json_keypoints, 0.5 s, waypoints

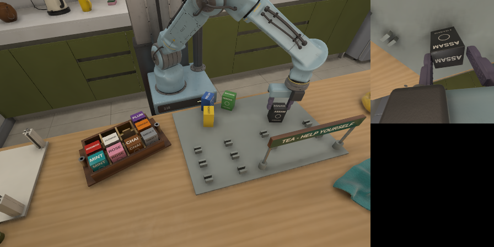R 477 359 76, 0 0 -100, -33 -94 0, 54. Base. Camera 899 -95 555, -68 13 -72, 24 97 -6
{"arm": {"points": [477.4, 359.0, 196.0, 489.4, 393.9, 76.0, 464.6, 323.9, 76.1]}, "base": [0.0, 0.0, 0.000]}

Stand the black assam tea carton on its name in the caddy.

{"arm": {"points": [477.2, 359.1, 195.1, 487.1, 389.2, 75.0, 466.2, 328.5, 75.2]}, "base": [0.0, -0.6, 0.000]}
